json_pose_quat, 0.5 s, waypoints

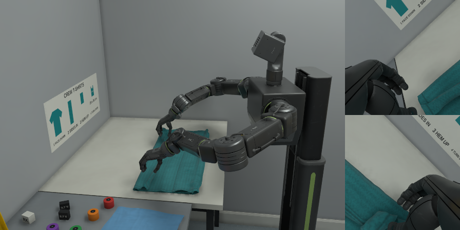R 526 -284 70, 0 0 -100, 99 -17 0, 30, tips 13 18 104, 17 61 105, 3 60 105, -10 61 103, -23 63 92. L 573 141 101, 24 -4 -97, -96 16 -25, 30, tips 13 -18 104, 18 -60 106, 3 -61 105, -11 -61 103, -23 -63 92. Base. Camera 456 1356 775, 1 -94 -34, -100 -1 -3
{"right": {"position": [0.526, -0.284, 0.070], "rotation": [0.000, 0.765, 0.644, 0.000], "gripper": 0.030, "thumb": [0.013, 0.018, 0.104], "index": [0.017, 0.061, 0.105], "middle": [0.003, 0.060, 0.105], "ring": [-0.010, 0.061, 0.103], "little": [-0.023, 0.063, 0.092]}, "left": {"position": [0.573, 0.141, 0.101], "rotation": [0.080, -0.641, 0.757, -0.096], "gripper": 0.030, "thumb": [0.013, -0.018, 0.104], "index": [0.018, -0.060, 0.106], "middle": [0.003, -0.061, 0.105], "ring": [-0.011, -0.061, 0.103], "little": [-0.023, -0.063, 0.092]}, "base": [0.000, 0.000, 0.000]}

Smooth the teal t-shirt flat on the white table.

{"right": {"position": [0.529, -0.286, 0.042], "thumb": [0.013, 0.017, 0.105], "little": [-0.023, 0.062, 0.091]}}
